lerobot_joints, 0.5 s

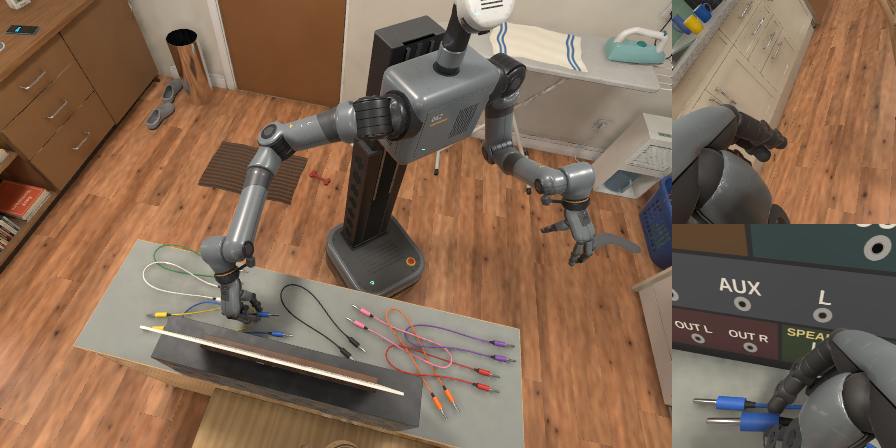R joints -46 44 43 94 87 -52 13, 242 -675 64, 31 45 -84, 65 -74 -16, 2, tips 17 34 123, 25 58 125, 6 45 63, -14 43 56. L joints 9 17 -17 125 4 -93 26, 524 188 165, 0 0 -100, -100 0 0, 96, tips 17 13 122, 29 -106 123, 6 -107 125, -18 -107 121. Torso joints 713. Base. Camera 609 -681 1076, -43 30 -85, 50 86 5
{"right_j1.pos": -45.9, "right_j2.pos": 44.0, "right_j3.pos": 42.6, "right_j4.pos": 94.1, "right_j5.pos": 87.2, "right_j6.pos": -51.9, "right_j7.pos": 13.3, "right_grip.pos": 2, "right_thumb_x.pos": 16.7, "right_thumb_y.pos": 33.7, "right_thumb_z.pos": 123.2, "right_index_x.pos": 24.5, "right_index_y.pos": 58.3, "right_index_z.pos": 124.6, "right_middle_x.pos": 5.6, "right_middle_y.pos": 45.1, "right_middle_z.pos": 63.4, "right_ring_x.pos": -13.5, "right_ring_y.pos": 42.6, "right_ring_z.pos": 55.9, "left_j1.pos": 8.8, "left_j2.pos": 16.8, "left_j3.pos": -17.4, "left_j4.pos": 125.2, "left_j5.pos": 4.4, "left_j6.pos": -93.4, "left_j7.pos": 25.8, "left_grip.pos": 100, "left_thumb_x.pos": 16.8, "left_thumb_y.pos": 12.6, "left_thumb_z.pos": 122.0, "left_index_x.pos": 29.1, "left_index_y.pos": -106.0, "left_index_z.pos": 123.5, "left_middle_x.pos": 5.6, "left_middle_y.pos": -106.9, "left_middle_z.pos": 124.6, "left_ring_x.pos": -18.0, "left_ring_y.pos": -107.0, "left_ring_z.pos": 121.0, "t1.pos": 712.9, "forward.pos": 0.0, "left.pos": 0.0, "turn_left.pos": 0.0}

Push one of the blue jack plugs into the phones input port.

{"right_j1.pos": -47.8, "right_j2.pos": 42.6, "right_j3.pos": 41.7, "right_j4.pos": 99.1, "right_j5.pos": 82.9, "right_j6.pos": -49.2, "right_j7.pos": 20.4, "right_grip.pos": 0, "right_thumb_x.pos": 18.3, "right_thumb_y.pos": 41.0, "right_thumb_z.pos": 121.7, "right_index_x.pos": 23.5, "right_index_y.pos": 50.9, "right_index_z.pos": 122.1, "right_middle_x.pos": 5.6, "right_middle_y.pos": 44.6, "right_middle_z.pos": 63.7, "right_ring_x.pos": -13.4, "right_ring_y.pos": 42.4, "right_ring_z.pos": 56.2, "left_j1.pos": 8.7, "left_j2.pos": 16.8, "left_j3.pos": -17.4, "left_j4.pos": 125.2, "left_j5.pos": 4.4, "left_j6.pos": -93.4, "left_j7.pos": 25.7, "left_grip.pos": 100, "left_thumb_x.pos": 16.8, "left_thumb_y.pos": 12.6, "left_thumb_z.pos": 122.0, "left_index_x.pos": 29.1, "left_index_y.pos": -106.0, "left_index_z.pos": 123.5, "left_middle_x.pos": 5.6, "left_middle_y.pos": -106.9, "left_middle_z.pos": 124.6, "left_ring_x.pos": -18.0, "left_ring_y.pos": -107.0, "left_ring_z.pos": 121.0, "t1.pos": 713.0, "forward.pos": 0.0, "left.pos": 0.0, "turn_left.pos": 0.0}
